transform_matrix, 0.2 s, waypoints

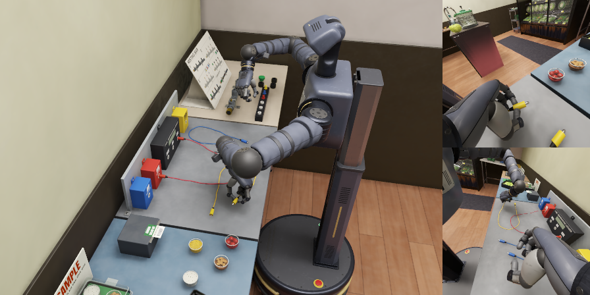R 339 -158 1049, -38 15 -91, 37 93 0, 14, tips 17 26 107, 17 68 107, 6 44 74, -10 40 66, -21 39 60. L 315 357 904, 14 38 -91, 96 -29 2, 1, tips 18 -34 106, 19 -57 107, 7 -45 63, -10 -42 56, -22 -41 51. Base. Camera 144 1410 1985, 17 -77 -61, -98 -21 0
right matrix: -0.848 0.366 -0.383 0.339 0.335 0.930 0.149 -0.158 0.411 -0.002 -0.912 1.049; gripper: 0.014; thumb: 0.017 0.026 0.107; index: 0.017 0.068 0.107; middle: 0.006 0.044 0.074; ring: -0.010 0.040 0.066; little: -0.021 0.039 0.060
left matrix: 0.257 0.956 0.139 0.315 0.876 -0.292 0.384 0.357 0.408 0.023 -0.913 0.904; gripper: 0.001; thumb: 0.018 -0.034 0.106; index: 0.019 -0.057 0.107; middle: 0.007 -0.045 0.063; ring: -0.010 -0.042 0.056; little: -0.022 -0.041 0.051
base: 0.000 0.000 0.000

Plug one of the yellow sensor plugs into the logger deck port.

right matrix: -0.848 0.366 -0.383 0.339 0.335 0.930 0.149 -0.159 0.411 -0.002 -0.912 1.049; thumb: 0.017 0.027 0.106; little: -0.020 0.039 0.060
left matrix: 0.393 0.899 0.192 0.343 0.826 -0.438 0.356 0.336 0.405 0.019 -0.914 0.914; gripper: 0.000; thumb: 0.019 -0.046 0.100; index: 0.021 -0.046 0.100; ring: -0.010 -0.043 0.056; little: -0.021 -0.040 0.052
